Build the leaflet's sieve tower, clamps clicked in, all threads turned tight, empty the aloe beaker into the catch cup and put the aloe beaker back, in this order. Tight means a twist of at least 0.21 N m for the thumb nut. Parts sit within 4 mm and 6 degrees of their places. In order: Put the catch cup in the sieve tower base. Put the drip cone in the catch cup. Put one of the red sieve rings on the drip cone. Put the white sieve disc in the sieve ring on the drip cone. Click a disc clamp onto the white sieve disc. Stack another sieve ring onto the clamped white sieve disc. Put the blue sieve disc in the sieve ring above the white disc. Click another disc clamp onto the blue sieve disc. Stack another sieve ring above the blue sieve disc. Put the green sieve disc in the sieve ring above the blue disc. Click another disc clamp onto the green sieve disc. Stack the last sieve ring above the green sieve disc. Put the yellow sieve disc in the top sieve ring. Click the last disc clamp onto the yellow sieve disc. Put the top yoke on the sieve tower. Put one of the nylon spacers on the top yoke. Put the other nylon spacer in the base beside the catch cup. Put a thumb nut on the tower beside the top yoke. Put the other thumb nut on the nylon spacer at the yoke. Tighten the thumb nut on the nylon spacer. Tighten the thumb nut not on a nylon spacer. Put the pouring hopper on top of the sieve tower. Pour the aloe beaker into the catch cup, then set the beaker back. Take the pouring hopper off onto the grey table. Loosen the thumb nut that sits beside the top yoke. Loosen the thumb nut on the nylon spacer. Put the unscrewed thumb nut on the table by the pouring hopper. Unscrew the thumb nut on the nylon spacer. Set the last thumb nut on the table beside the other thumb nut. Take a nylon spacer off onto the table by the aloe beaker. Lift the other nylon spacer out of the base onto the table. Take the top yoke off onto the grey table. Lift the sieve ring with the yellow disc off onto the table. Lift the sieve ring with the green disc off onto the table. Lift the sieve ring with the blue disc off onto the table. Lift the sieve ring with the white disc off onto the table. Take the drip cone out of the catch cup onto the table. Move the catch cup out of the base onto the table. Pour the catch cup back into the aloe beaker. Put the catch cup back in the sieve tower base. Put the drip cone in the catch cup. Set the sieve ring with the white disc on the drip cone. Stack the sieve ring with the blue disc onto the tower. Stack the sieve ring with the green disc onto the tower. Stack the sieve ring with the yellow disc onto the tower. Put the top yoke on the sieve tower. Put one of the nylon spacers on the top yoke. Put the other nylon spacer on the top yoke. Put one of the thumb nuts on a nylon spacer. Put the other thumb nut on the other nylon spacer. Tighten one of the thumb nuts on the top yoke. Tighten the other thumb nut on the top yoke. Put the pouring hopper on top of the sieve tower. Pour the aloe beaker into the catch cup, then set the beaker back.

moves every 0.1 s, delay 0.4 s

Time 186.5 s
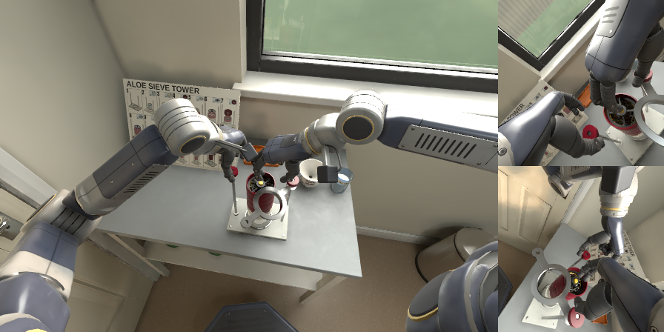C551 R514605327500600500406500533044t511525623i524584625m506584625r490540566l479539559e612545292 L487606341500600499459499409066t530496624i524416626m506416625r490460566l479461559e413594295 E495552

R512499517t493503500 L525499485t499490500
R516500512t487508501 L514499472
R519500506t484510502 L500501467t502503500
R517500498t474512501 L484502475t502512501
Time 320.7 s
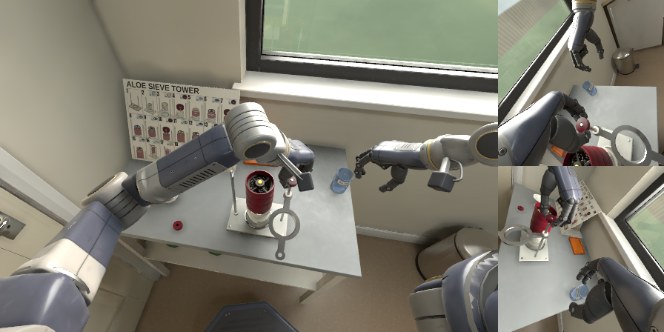C551 R574609330500600500434500575044t515517624i524576625m506576625r490540566l478539560e624565242 L524606328500600500420500440021t515472624i524436626m506435625r490457556l478458551e434592304 E495552

Lt502478493i498512496m499511496
Lt502483495i498509497m500508497
Lt502481495i498510497m500509497
L499500499500498501500t502478493i498512496m500511496
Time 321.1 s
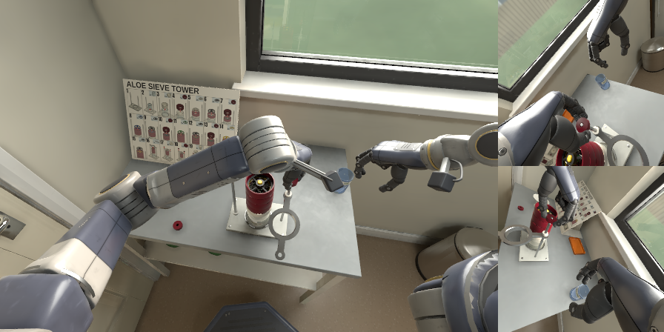C551 R574609330500600500434500575044t515517624i524576625m506576625r490540566l478539560e623565242 L524606328501600500445500417021t515472624i524437625m507435625r490457556l478458551e439592305 E495552

L499500499500489501500t502477492i497513496e508495503
L499500499500480500500
L499500499500476500500t501480493i498511496m500510496
L499500499500477500500t502476492i498514496m500512495
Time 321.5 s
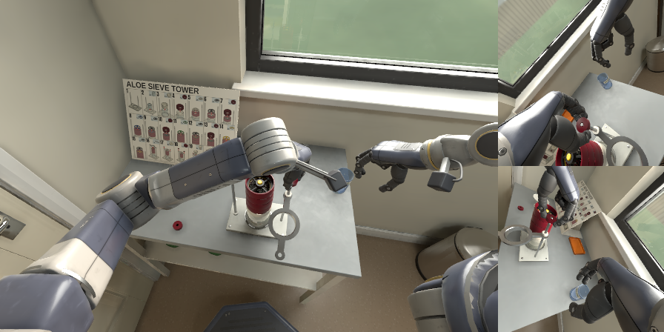C551 R574609330500600500434500575044t515517624i524576625m506576625r490540566l478539560e624565242 L524606328501600500447500415021t516472624i524437626m506435625r490457556l478458551e440592305 E495552

L498500499500485500500t501482495i498511497m500509497
L498500499t502480494m499510496
hold
Lt502479493i498511496
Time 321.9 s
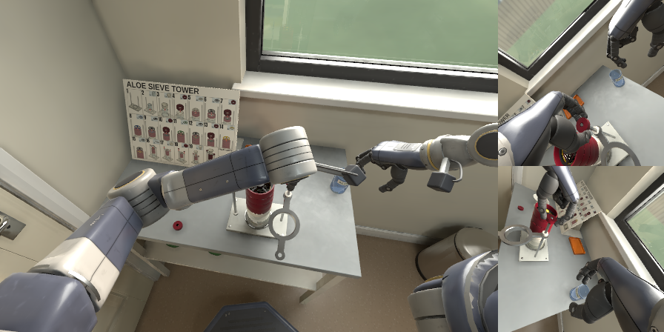C551 R574609330500600500434500575044t515517624i524576625m506576625r490540566l478539560e623565242 L524606328500600500473500404021t515472624i524437625m506435625r490457556l478458551e446591306 E495552

Lt502483495i498509497m500508497
Lt500494499i499503499m500503499
L498499499t500501500i500499500m500499500
Lt500502500i500498500m500498500
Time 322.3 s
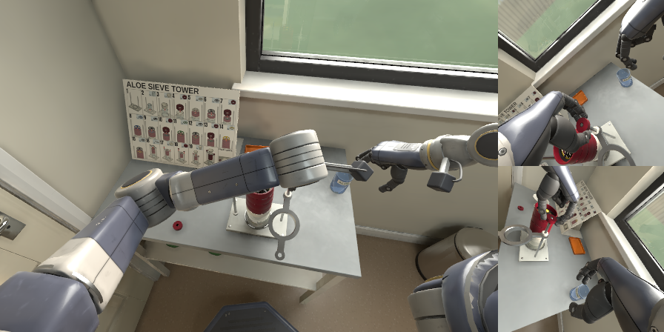C551 R574609330500600500434500575044t515517624i524576625m506576625r490540566l478539560e623565242 L524606328500600500482500402021t515472624i524437626m506435625r490457556l478458551e449590306 E495552

Lt500503500i500497500m500497500
Lt500504500i500496500m500496500
Lt499511500i500486499m500489500r500502503l501502503
Lt500515500i500482499m500484500r500503504l501503505
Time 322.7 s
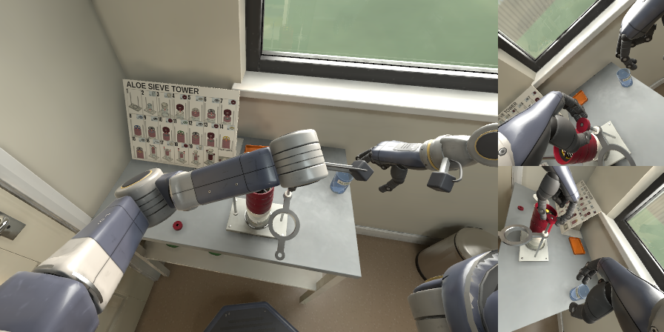C551 R574609330500600500434500575044t515517624i524576625m506576625r490540566l478539560e623565242 L524606328500600500482500402024t516474624i524435626m506434625r490457556l478458551e449590306 E495552

L500500499500502500500r500502506l501503505
L501500502500507500500t500507500i500493500l500501505
L501500504500513500500
L502500505500516500500r500500502l500499503e487498502
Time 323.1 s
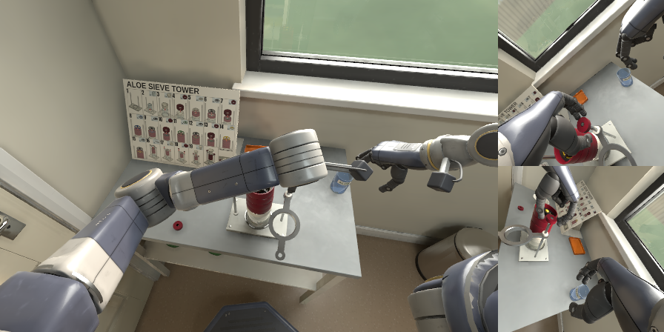C551 R574609330500600500434500575044t515517624i524576625m506576625r490540566l478539560e624565242 L524606328500600500482500402040t515481624i524426625m506426625r490458558l478459552e449590306 E495552

L502500505500515499500r500500502l501500502
L501500503500509499500r500500502
Lr500500502
Lr500500502
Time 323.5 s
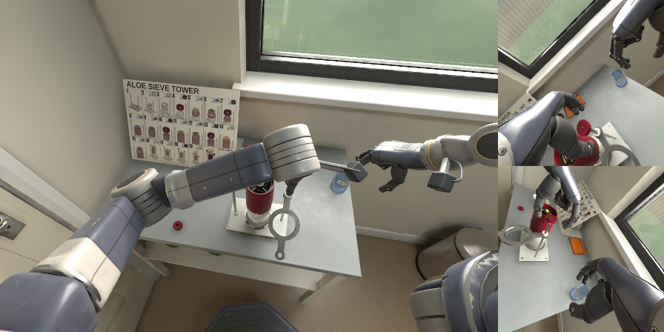C551 R574609330500600500434500575044t515517624i524576625m506576625r490540566l478539560e623565242 L525606330500600500469500405060t515491624i524415625m506416625r490460563l478461558e447591306 E495552

hold
L500499500
L509499504
L518499508
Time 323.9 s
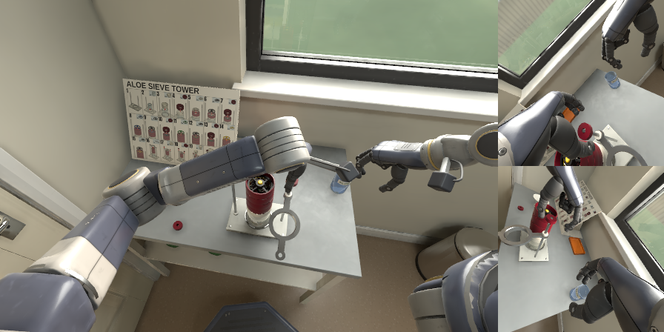C551 R574609330500600500434500575044t515517624i524576625m506576625r490540566l478539560e624565242 L525606331500600499458500409060t515491624i524415625m506416625r490460565l479461559e444590306 E495552

L517499512
L510499515t501494500
L498499517t499492500
L488499516t498491500
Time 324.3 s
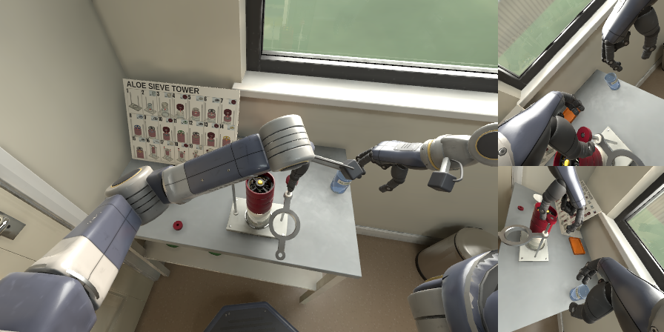C551 R574609330500600500434500575044t515517624i524576625m506576625r490540566l478539560e624565242 L528606332500600499458499409064t514494624i524415625m506416625r490460566l479461559e445590306 E495552

L480500511t494492500
L476500504t489495500
L478501493t486503500e484504498
L486502484t489510500
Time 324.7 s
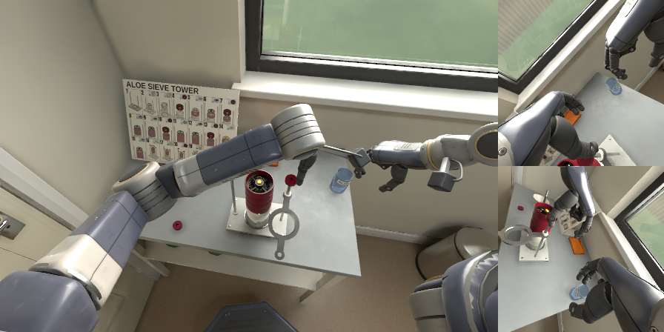C551 R574609330500600500434500576044t515517624i524576625m506576625r490540566l478539560e623565242 L531606338501600499459500409063t522493624i524415625m506416625r490460566l479461559e448587308 E495552

L499501480t494512500
L510500482t498510500
L517499489t502507500
L519499496t508505501
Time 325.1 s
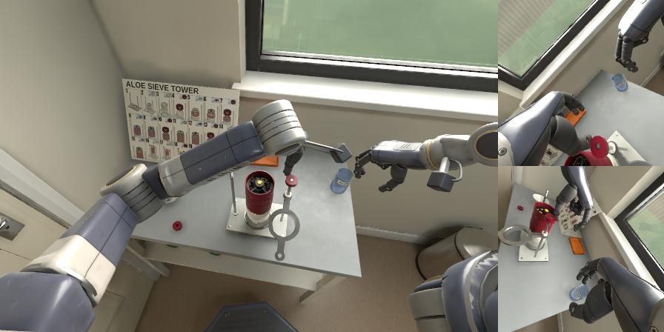C551 R574609330500600500434500575044t515517624i524576625m506576625r490540566l478539560e624565241 L524606339501600500459500409050t512481624i524415625m506416625r490460566l479461559e443589306 E495552

L516499505t512498501
L510499513t513493501
L500499518t508488501
L489499517t502488500
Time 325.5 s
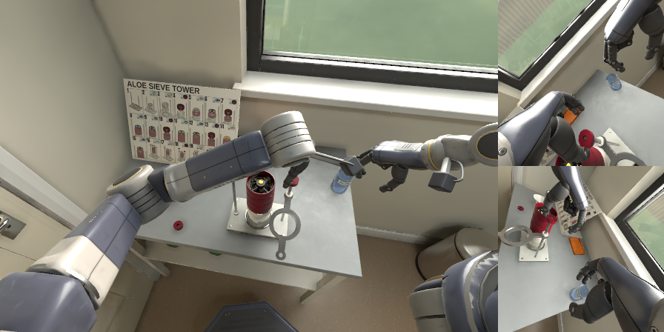C551 R574608330500600500434500575044t515517624i524576625m506576625r490540566l478539560e624565242 L529606334500600499458499409068t503498623i524415625m506416625r490460566l479461559e446589307 E495552

L480499511t498489500
L476499504t493492500e482502499
L478500495t487499500
L485501486500501501500t485508501
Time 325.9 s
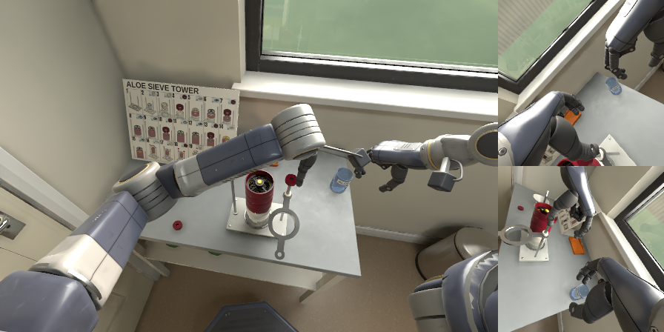C551 R574609330500600500434500576044t515517624i524576625m506576625r490540566l478539560e623565242 L531606338500600499458499409065t522496624i524415625m506416625r490460566l479461559e449587308 E495552

L497502480t487515501
L508502479t494519501
L517501485t500517501
L521500494t507513501
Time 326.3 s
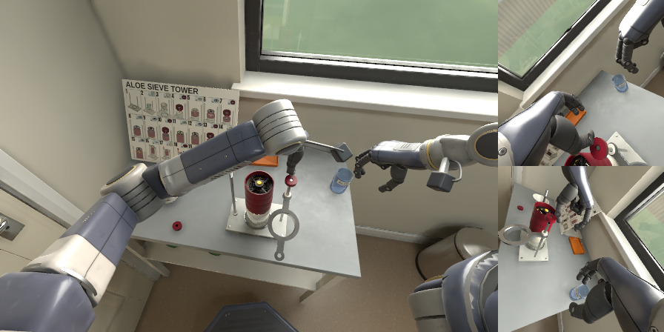C551 R574609330500600500434500575044t515517624i524576625m506576625r490540566l478539560e623565241 L524605339501600500459500409044t519474623i524415625m506416625r490460566l479461559e443588306 E495552

L518500504t512505501
L510500513t513497501
L499499518t509492501
L488499517t504490501
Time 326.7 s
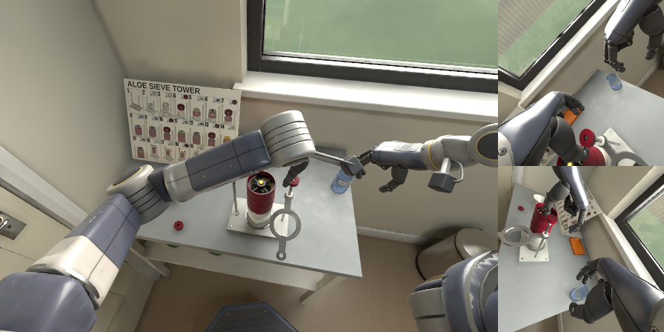C551 R574609330500600500434500575044t515517624i524576625m506576625r490540566l478539560e624566241 L529606334500600499458499409067t502497623i524415625m506416625r490460566l479461559e446589307 E495552

L480499511t498489501e484500501
L477499504t493490500
L478499497t488491501
L482500492t483495501
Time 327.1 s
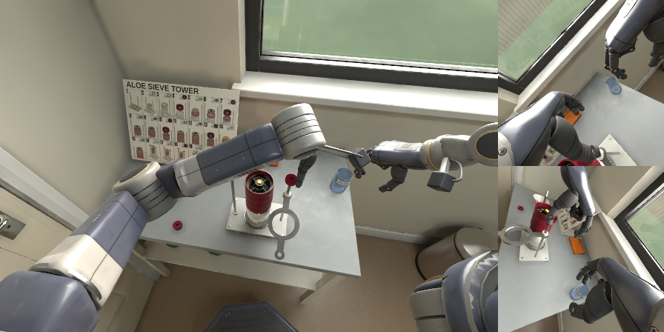C551 R574609330500600500434500576044t515517624i524576625m506576625r490540566l478539560e623566242 L531606338500600499458499409070t523500624i524415625m506416625r490460566l479461559e449587308 E495552

L490500489t478501501
L500501488t476501501
L508501492t475502500
L513500500t478499499
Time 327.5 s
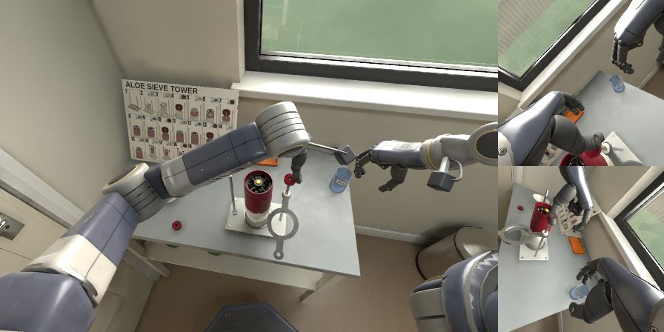C551 R573609330500600500434500576044t515517624i524576625m506576625r490540566l478539560e622565242 L526605338501600499459500409056t538486623i524415625m506416625r490460566l479461559e443588307 E495552

L512500508t478497498
L507500515t482494498
L497499518t486490498
L485499519t487487498
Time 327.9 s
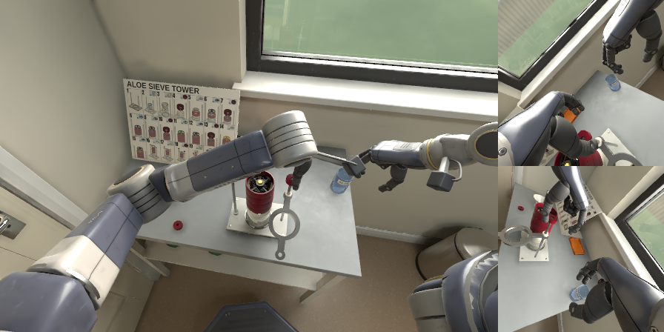C551 R574608330500600500434500575044t515517624i524576625m506576625r490540566l478539560e624565242 L529605333500600499459500409062t519492624i524415625m506416625r490460566l479461559e446589307 E495552

L476500515t486488498
L471500509t481491498e479502499
L475501496t483502498
L488499485t503506501
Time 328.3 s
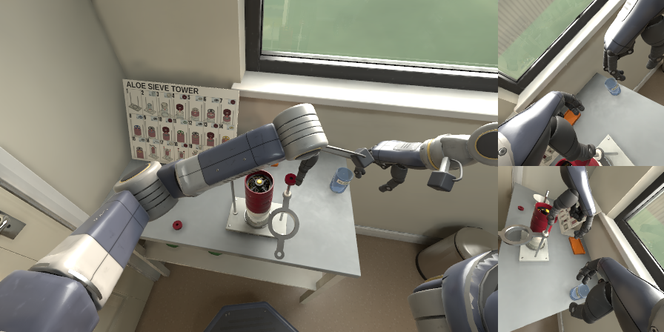C551 R574609331500600500434500575044t515517624i524576625m506576625r490540566l478539560e623565243 L532605338501600499459499409064t516495624i524415625m506416625r490460566l479461559e449587308 E495552

L502499481t512507502
L512499483t514507502
L517500491
L519499498t511500501
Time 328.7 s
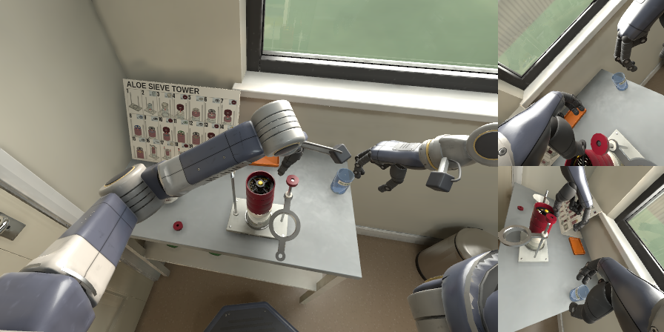C551 R574609330500600500434501575044t515517624i524576625m506576625r490540566l478539560e624565241 L524606338501600499459500409053t500483622i524415625m506416625r490460566l479461559e443588306 E495552

L515499506t512494501
L509499514t509490501
L499499517t504489501
L488499516t500491500
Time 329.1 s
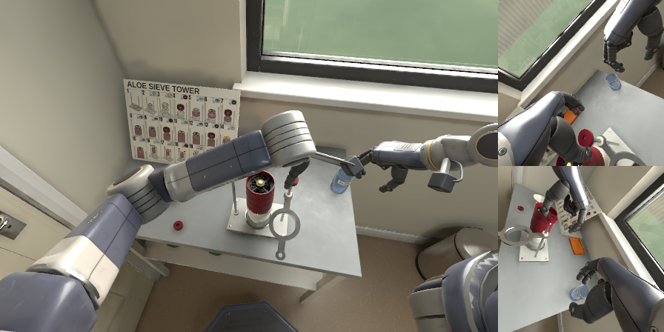C551 R574609330500600500434500575044t515517624i524576625m506576625r490540566l478539560e624566242 L529606333500600499458499409068t508498623i524415625m506416625r490460566l479461559e446589307 E495552

L481499510t497493500
L478499503t493497500e482502500
L480500494t490504500
L486501485t488511501
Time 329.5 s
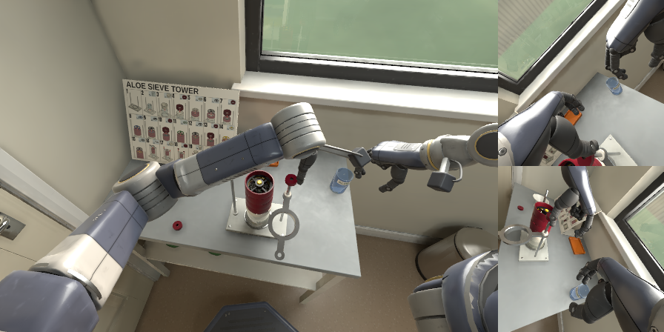C551 R574609330500600500434500576044t515517624i524576625m506576625r490540566l478539560e623566242 L531606338500600499458499409060t523491625i524415625m506416625r490460566l479461559e449587307 E495552

L496502475t491516501
L504501471t496519501
L506500479t502516500
Lt504508500
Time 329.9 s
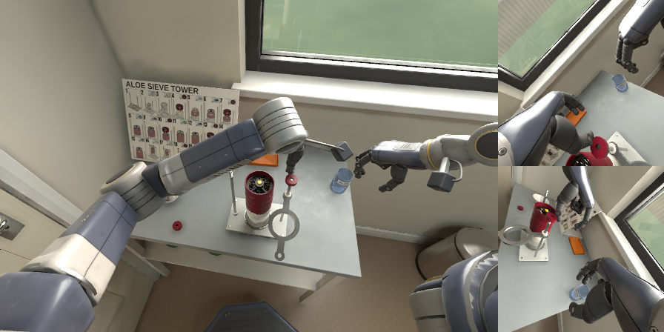C551 R574609330500600500434500575044t515517624i524576625m506576625r490540566l478539560e623565241 L524605339500600500459500409045t518475623i524415625m506416625r490460566l479461559e443588307 E495552

L499500499t504499500
Lt503496500
Lt502495500
hold
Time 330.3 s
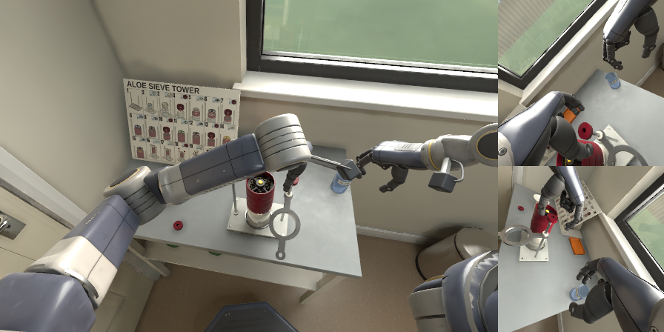C551 R574608330500600500434500575044t515517624i524576625m506576625r490540566l478539560e624565242 L526605331500600500458500409064t511495624i524415625m506416625r490460566l479461559e444590307 E495552

L499499498500503500500
L499498497500509500500
L498498496500514500500
L496498496500515500500
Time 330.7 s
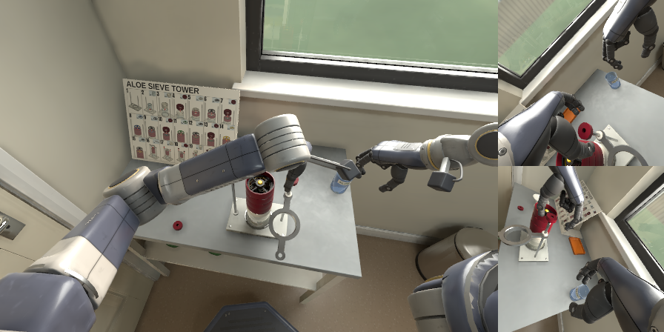C551 R574609330500600500434500575044t515517624i524576625m506576625r490540566l478539560e624565242 L525605331500600500458500409061t514492624i524415625m506416625r490460566l479461559e444590306 E495552

L496498495500515499500
L497498495500515499500e488500499
L498498495500514500500
L498498496500513500500
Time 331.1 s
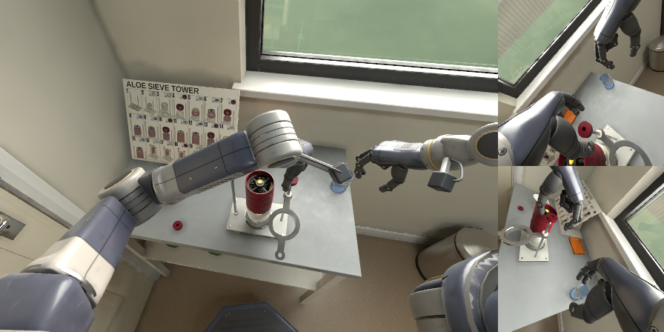C551 R574609330500600500434500575044t515517624i524576625m506576625r490540566l478539560e624565242 L525605330500600499445499416061t514491624i524415625m506416625r490460566l479461559e441590306 E495552

L498498497500510500500
L498499498500505500500
hold
hold
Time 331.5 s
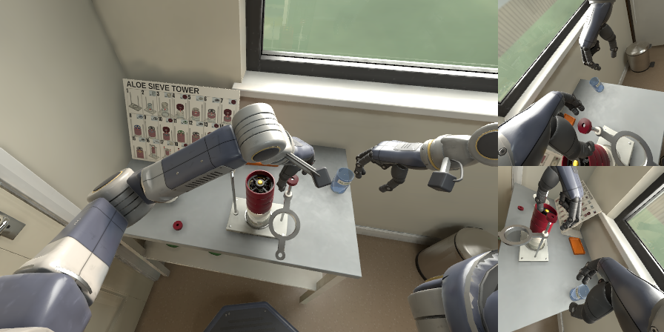C551 R574609330500600500434500575044t515517624i524576625m506576625r490540566l478539560e624565242 L524604328500600500428500430061t514491624i524415625m506416625r490460566l479461559e437590305 E495552

hold
hold
L499500499t501491500i500509500m500508500
L499501499t501488500i500512500m500512500
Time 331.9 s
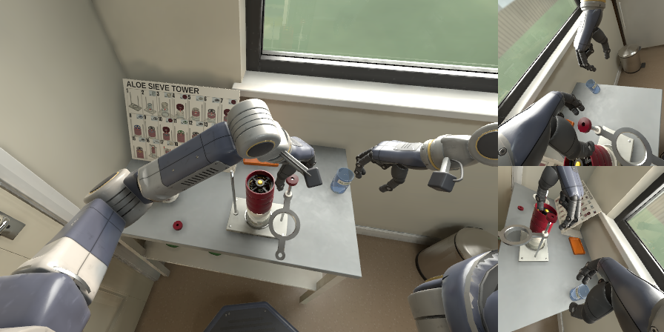C551 R574609330500600500434500575044t515517624i524576625m506576625r490540566l478539560e624565242 L524604328500600499424500435061t514491624i524415625m506416625r490460566l479461559e436591305 E495552

Lt500488500i500512500m500512500
Lt500490500i500512500m500512500
Lt500491500i500511500m500511500
Lt500491500i500505500m500505500
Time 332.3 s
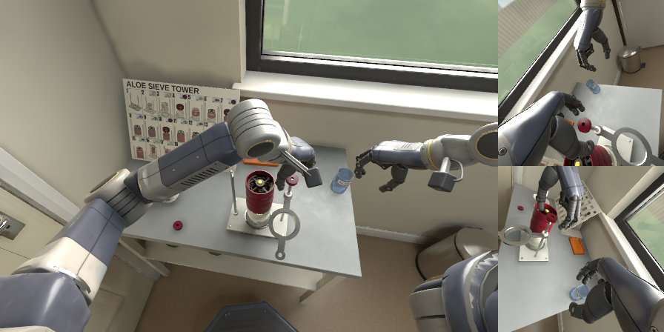C551 R574609330500600500434500575044t515517624i524576625m506576625r490540566l478539560e624565242 L524604328500600499424500435053t515487624i524420625m506419625r490460566l479461559e436591305 E495552

Lt500497500i500502500m500505500
Lt500500499i499502499m500502499
Lt500496499i499505499m500504499r500500499l500500499
Lt501491497i499507498m500506497r500500497l500500497
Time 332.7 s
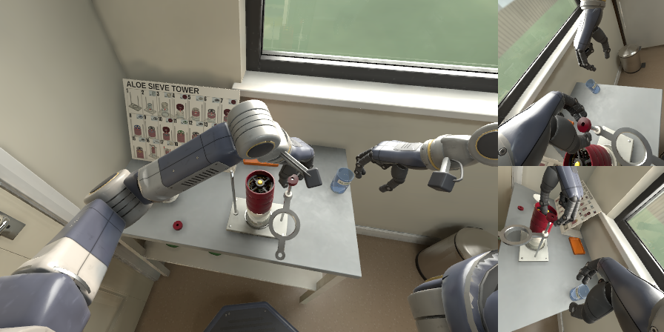C551 R574609330500600500434500575044t515517624i524576625m506576625r490540566l478539560e624565242 L524604328500600499424500435026t515474624i524433626m506434626r490460566l479461559e435591305 E495552

Lt501490498l501500497
Lt501489498i499507499m500506498r500500497
Lr500500497l501499498
L499499498500499500500l500500498
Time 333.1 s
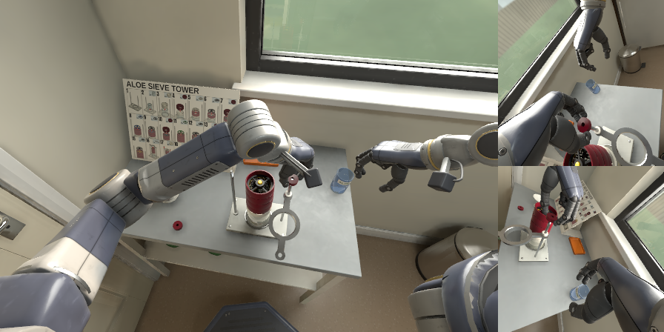C551 R574609330500600500434500575044t515517624i524576625m506576625r490540566l478539560e624565242 L524604328500600499424500435024t515474624i524434625m506435626r490460566l479461559e435591305 E495552

L499499498500492500500i499507498r500500497l500500498
L499499499501485500500r500500497l500500498
L499499499501482500500
L499498498500482500500t502490497r500499497l500499498
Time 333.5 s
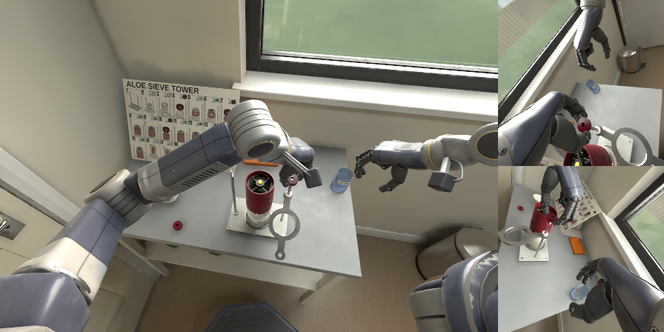C551 R574609330500600500434500575044t515517624i524576625m506576625r490540566l478539560e624565242 L524604328500600499424500435023t515473624i524435626m506435625r490460562l479460556e435591305 E495552

L499497498500482500500
L499496499500483500500e512493504
L499496499500489500500r499499499l500499499
hold
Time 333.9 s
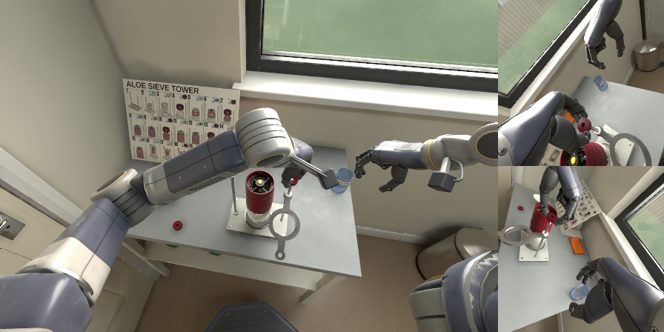C551 R574609330500600500434500575044t515517624i524576625m506576625r490540566l478539560e624565242 L524604328500600500440500420023t514473624i524435626m506435626r490460559l479460553e438591305 E495552

hold
Lr500498499l500499499
hold
hold
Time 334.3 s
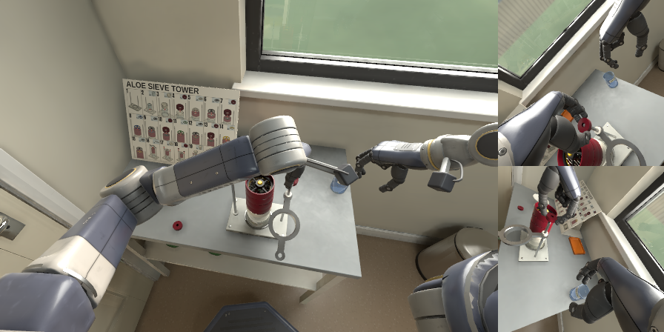C551 R574609330500600500434500575044t515517624i524576625m506576625r490540566l478539560e623565241 L524604328500600499457499410023t515473624i524435626m506435626r490459557l478459552e442589306 E495552

L499498498t501495499i499503499m500503499r500501500
L499500498t500499500i500499500m500499500l500501501
Lt500502500i500498500m500498500
Lt500503500i500497500m500497500
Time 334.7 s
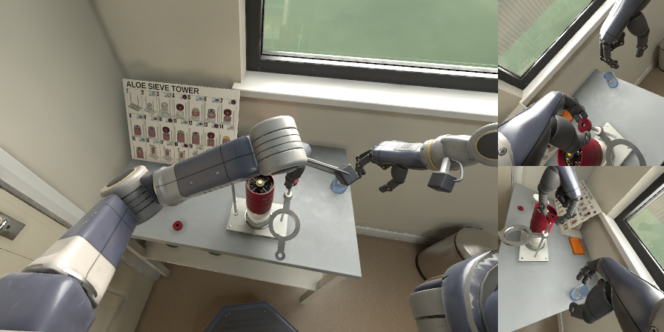C551 R574609330500600500434500575044t515517624i524576625m506576625r490540566l478539560e624565241 L524604328500600499457499410023t515473624i524435626m506435626r490457556l478458551e443589306 E495552

Lt500504500i500497500m500497500
Lt500508500i500492500m500491500r500501502l501500501
Lt500515500i500485499m500484499r500501504l501502503
Lt500512500i499486499m500485499l501502505
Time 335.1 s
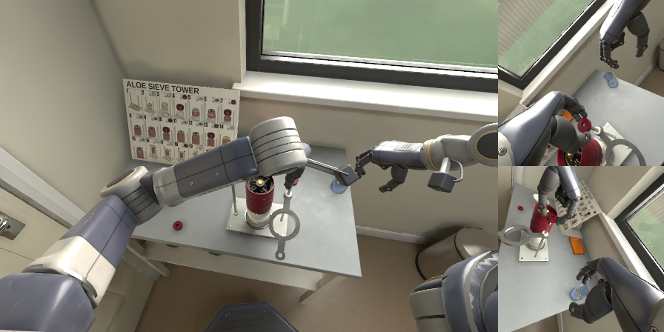C551 R574609330500600500434500575044t515517624i524576625m506576625r490540566l478539560e624565242 L524604328500600500457500410027t514475624i525433626m506433626r490458556l478459551e443590306 E495552

Lr500501506l500500504
L499500499m500497500l500500503
L500501502500499500500t501501500r500500504
L501502505r500500502l500500502
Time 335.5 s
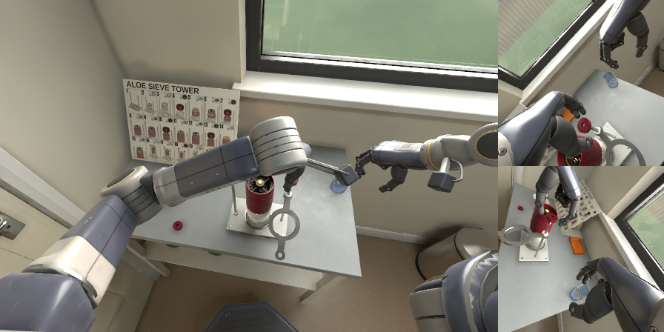C551 R574609330500600500434500575044t515517624i524576625m506576625r490540566l478539560e624565242 L524604328500600500457500410049t514486624i524422625m507421626r490459559l478460553e443590306 E495552

L502502506500499500500r500500502
L504502505l501500502
L512501507
L519499509
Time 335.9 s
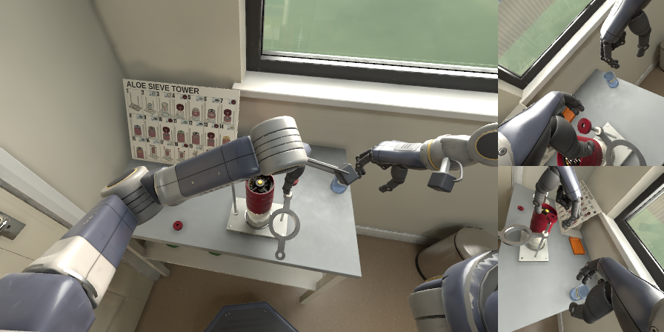C551 R574609330500600500434500575044t515517624i524576625m506576625r490540566l478539560e624565242 L524605329500600499457499410060t515490624i524416625m507416625r490460564l478460557e443590306 E495552

L517499512t500499500
L509499515501499499500t500494500
L498499517t499492500
L488499516t497491500
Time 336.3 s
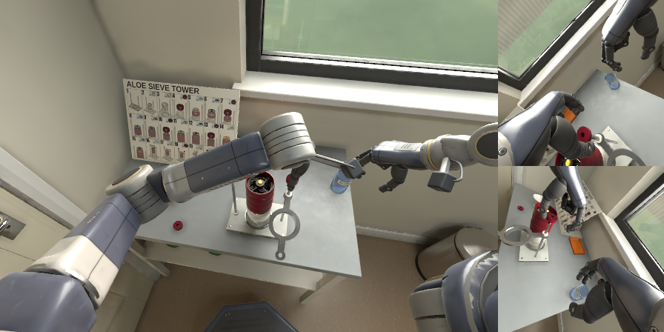C551 R574609330500600500434500575044t515517624i524576625m506576625r490540566l478539560e624565242 L528606332500600499458499409063t515494624i523416625m507416625r490460566l479460559e445589307 E495552

L480499511t494492500
L476500502t490499500e482502499
L481501491t492505500
L489500483t496507500
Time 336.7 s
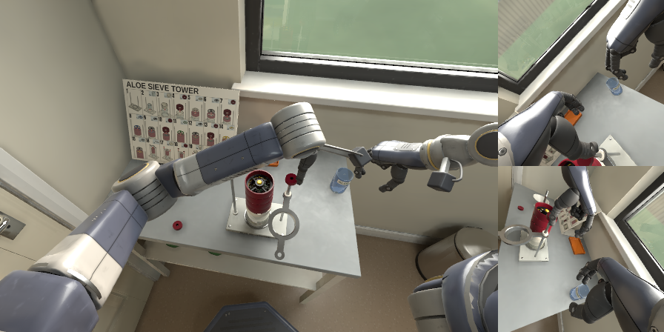C551 R574609330500600500434500575044t515517624i524576625m506576625r490540566l478539560e623565242 L531605339500600499459500409061t522492624i523416625m507416625r490460566l479460559e448587308 E495552

L501499482t499506500
L510500484t501505500
L517500490t503503501
L519499497t506499501
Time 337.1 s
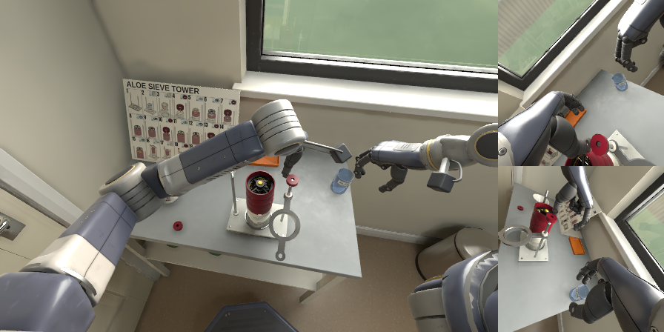C551 R574609330500600500434500575044t515517624i524576625m506576625r490540566l478539560e624565241 L524605338501600500459500409055t512486624i523416625m507416625r490460566l479460559e443588307 E495552

L514499507t506494501
L507500514t504492501
L497499516t501491500
L487499515
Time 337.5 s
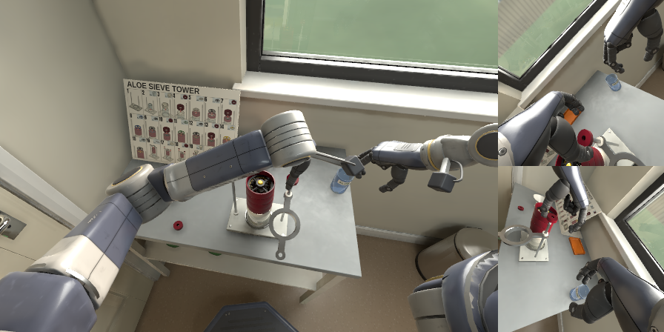C551 R574609330500600500434500575044t515517624i524576625m506576625r490540566l478539560e624566242 L529605333500600500458500409067t511498624i523416625m507416625r490460566l479460559e446589307 E495552

L480499510t495496500
L478500501t492502500e483501500
L482501491t492507500e486503499
L489501484t495511500
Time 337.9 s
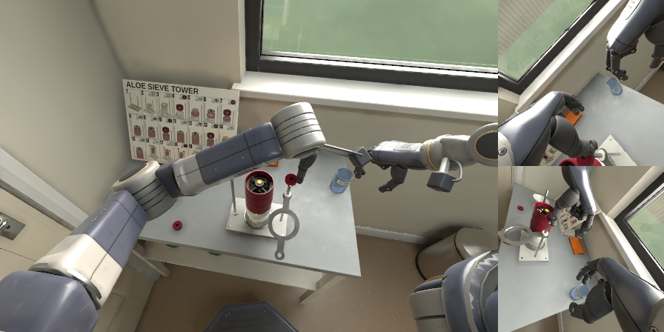C551 R574609330500600500434500575044t515517624i524576625m506576625r490540566l478539560e623566242 L531605338500600500459500409057t522488625i523416625m507416625r490460566l479460559e448587308 E495552

L498500477t499510500
L504500475t501507500
L505500483t503504500
Lt503500500
